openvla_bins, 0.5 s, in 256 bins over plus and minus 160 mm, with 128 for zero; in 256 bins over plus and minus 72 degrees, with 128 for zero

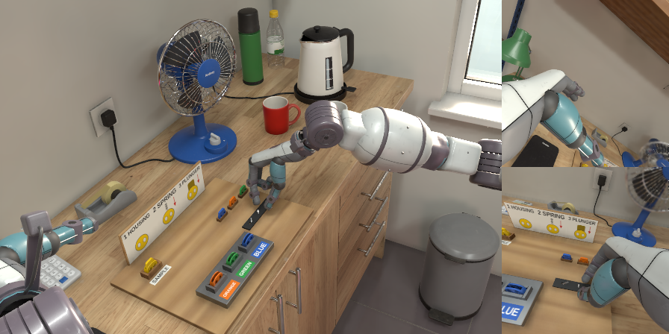R 30 82 1269, -14 94 31, -78 -30 55, 3, tips 21 41 153, 24 75 155, 8 54 93. L -273 77 630, 7 -26 96, 100 -4 -9, 119, tips 21 13 152, 30 -130 154, 6 -130 154. Camera 873, -8 -80 -60

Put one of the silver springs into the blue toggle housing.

120 137 129 128 128 128 7 128 128 128 128 128 128 128 128 128 128 128 128 128 128 128 255 128 128 128 128 128 128 128 128 128
